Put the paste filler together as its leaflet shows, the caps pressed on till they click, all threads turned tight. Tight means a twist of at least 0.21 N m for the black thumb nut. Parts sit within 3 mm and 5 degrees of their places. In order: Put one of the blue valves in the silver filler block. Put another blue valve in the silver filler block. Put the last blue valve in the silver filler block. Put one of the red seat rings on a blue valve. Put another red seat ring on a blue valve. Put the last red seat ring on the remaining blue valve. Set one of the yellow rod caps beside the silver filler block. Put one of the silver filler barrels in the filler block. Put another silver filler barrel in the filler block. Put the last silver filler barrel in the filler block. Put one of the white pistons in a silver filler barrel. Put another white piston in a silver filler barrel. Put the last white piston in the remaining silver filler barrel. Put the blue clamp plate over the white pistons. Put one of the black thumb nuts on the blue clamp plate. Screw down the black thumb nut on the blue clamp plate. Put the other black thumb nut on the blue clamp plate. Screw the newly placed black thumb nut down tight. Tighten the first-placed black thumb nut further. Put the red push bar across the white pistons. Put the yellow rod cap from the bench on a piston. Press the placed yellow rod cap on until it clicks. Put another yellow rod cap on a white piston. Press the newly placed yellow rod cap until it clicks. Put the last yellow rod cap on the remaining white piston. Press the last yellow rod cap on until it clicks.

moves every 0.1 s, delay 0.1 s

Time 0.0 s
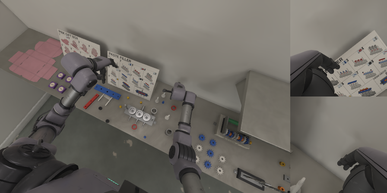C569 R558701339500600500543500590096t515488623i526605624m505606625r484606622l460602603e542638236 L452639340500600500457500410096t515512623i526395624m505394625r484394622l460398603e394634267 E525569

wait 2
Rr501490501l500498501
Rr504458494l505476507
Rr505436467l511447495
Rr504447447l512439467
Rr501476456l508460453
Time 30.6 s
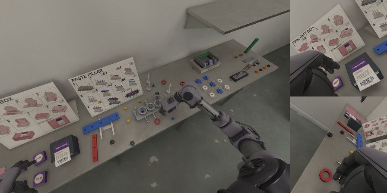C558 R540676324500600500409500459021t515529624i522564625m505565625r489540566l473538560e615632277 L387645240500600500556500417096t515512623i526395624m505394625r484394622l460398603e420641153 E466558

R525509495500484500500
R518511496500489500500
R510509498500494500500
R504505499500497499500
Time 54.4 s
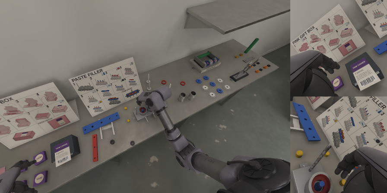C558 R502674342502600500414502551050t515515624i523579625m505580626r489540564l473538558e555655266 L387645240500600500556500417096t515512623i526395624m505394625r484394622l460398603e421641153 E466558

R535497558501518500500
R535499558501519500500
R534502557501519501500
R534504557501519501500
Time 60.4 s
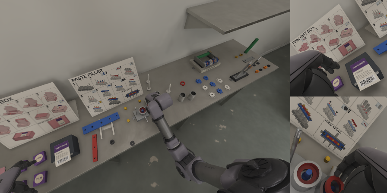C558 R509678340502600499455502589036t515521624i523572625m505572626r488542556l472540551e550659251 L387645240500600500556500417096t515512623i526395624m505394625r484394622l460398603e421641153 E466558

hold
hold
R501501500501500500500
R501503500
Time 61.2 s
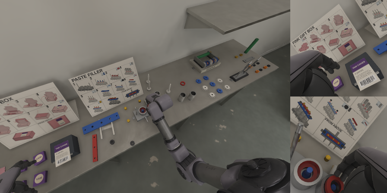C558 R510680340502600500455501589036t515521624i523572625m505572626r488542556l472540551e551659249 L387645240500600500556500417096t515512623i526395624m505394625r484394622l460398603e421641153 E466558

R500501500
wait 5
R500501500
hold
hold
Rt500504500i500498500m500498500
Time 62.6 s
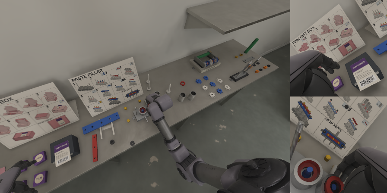C558 R510680340502600500455501589039t515519625i523573625m505572625r488542556l472540551e551659249 L387645240500600500556500417096t515512623i526395624m505394625r484394622l460398603e421641153 E466558

Ri500502500m500502500
Rt500497500i500505500m500505500
Ri501505500m500506500
hold
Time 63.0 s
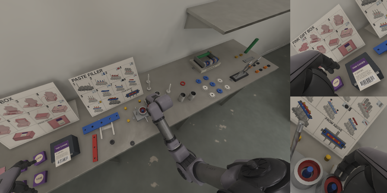C558 R510680340502600500455501589045t515516625i523577625m505576625r488542556l472540551e551659249 L387645240500600500556500417096t515512623i526395624m505394625r484394622l460398603e421641153 E466558

Ri500499500m500505501
R500495500t500498500i500501500m500507501r500499502l500499502
R500487500m500503500r500499505l500499504
R502475501m500500499r500498506l501498505
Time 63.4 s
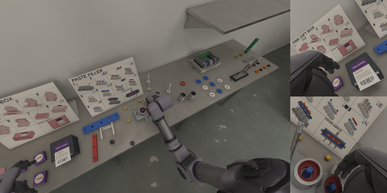C558 R510676340502600500455501589050t515515625i523578625m505581625r488541559l473539554e551659250 L387645240500600500556500417096t515512623i526395624m505394625r484394622l460398603e421641153 E466558

R504466504m500498500r500499506l500499505
R512460511501501500500r500499505l500499504
R523456521500503500500
R535464531500505500500r500500502
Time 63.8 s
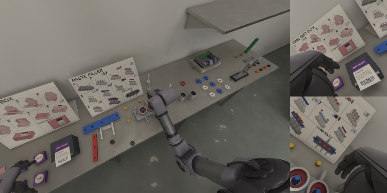C558 R515662344502600500456500590050t515514625i523579625m505580626r489540565l473538559e554657261 L387645240500600500556500417096t515512623i526395624m505394625r484394622l460398603e421641153 E466558

R543477539500506500500l500500501
R548491543500507500500
R550501544500507501500
R549508543500507501500
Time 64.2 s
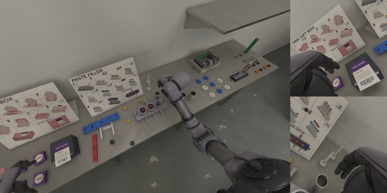C558 R537657364501600500466500594050t515514625i523579625m505580626r489540566l473538560e580649279 L387645240500600500556500417096t515512623i526395624m505394625r484394622l460398603e420641153 E466558

R549514543500507501500
R547519542501507500500
R546522541501506500500
R546525541501506500500
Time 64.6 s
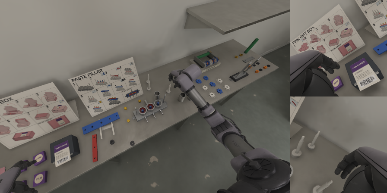C558 R557664381501600499475501597050t515514625i523579625m505580626r489540566l473538560e596638286 L387645240500600500556500417096t515512623i526395624m505394625r484394622l460398603e420641153 E466558

R546528542501506500500
R543531539501506500500
R537530534501506500500
R533530529501505500500
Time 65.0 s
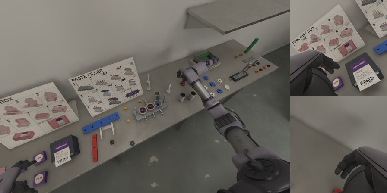C558 R575676397500600499484501599050t515514625i523579625m505580626r489540566l473538560e595633293 L387645240500600500556500417096t515512623i526395624m505394625r484394622l460398603e421641153 E466558

R525527523501503500500
R517525516501502499500
R509521510501502499500
R504515505
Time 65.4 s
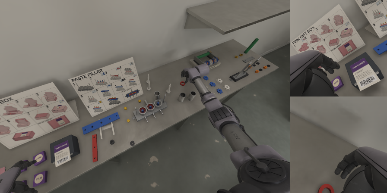C558 R581684403499600500487500599050t515514625i523579625m505580626r489540566l473538560e589631298 L387645240500600500556500417096t515512623i526395624m505394625r484394622l460398603e421641153 E466558

R501508501
hold
hold
hold
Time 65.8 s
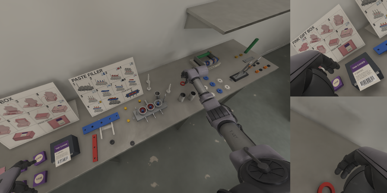C558 R582686404500600500487500599050t515514625i523579625m505580626r489540566l473538560e588631299 L387645240500600500556500417096t515512623i526395624m505394625r484394622l460398603e421641153 E466558

R499509500
R499517500
R499520500
R500517500t500502500i500499501m500498500
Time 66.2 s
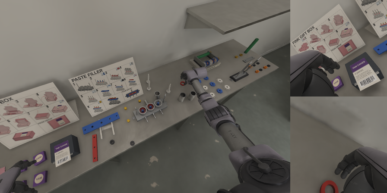C558 R582691404500600500487500599050t515514625i523579625m505580626r489540566l473538560e585631299 L387645240500600500556500417096t515512623i526395624m505394625r484394622l460398603e421641153 E466558

R500513500t500505500i500496501m500495500
R500510500i500495500m500495500
Rt500505500i499494500m500494500
Rt500505500i499494500m500494500
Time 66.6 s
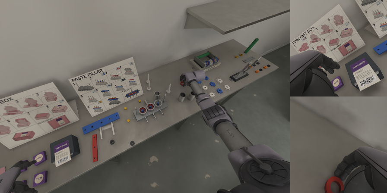C558 R582695404500600500487500599040t515519625i523573626m505573626r489540566l473538560e582631300 L387645240500600500556500417096t515512623i526395624m505394625r484394622l460398603e421641153 E466558

Ri500495500m500494500
Rt501500500i500499500m500494500
Rt501504499i500497499m500498499
Rt501509498i500496499m500497498r500500498l500500498
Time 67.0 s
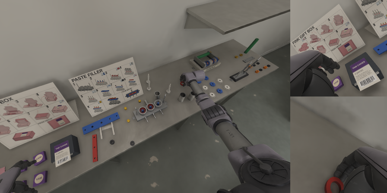C558 R582695404500600500487500599037t515518625i523571625m505570626r489540566l473538560e582631300 L387645240500600500556500417096t515512623i526395624m505394625r484394622l460398603e421641153 E466558

Rt500512498i500495499r500500497
Rm500497499l500500497
R500497500m500496499r500500497
R500493500t501509499r500500497l500500498
